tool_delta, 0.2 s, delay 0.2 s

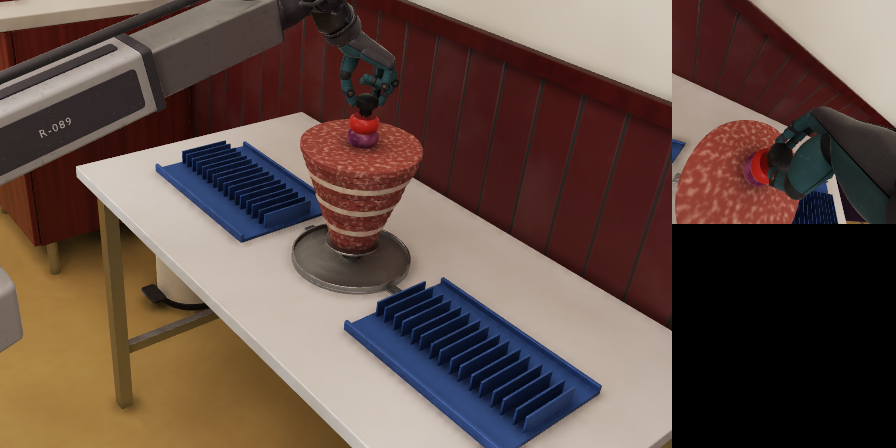R 94 538 1336, 0 100 1, 94 -1 35, 34, tips 16 24 121, 25 71 123, 7 74 123, -8 30 72, -16 31 63. Base. Camera 886, 4 52 86, 100 -7 0

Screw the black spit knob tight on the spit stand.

R500500500500499606485t503528490i497481496m499482494r500498494l500499496 B500500500
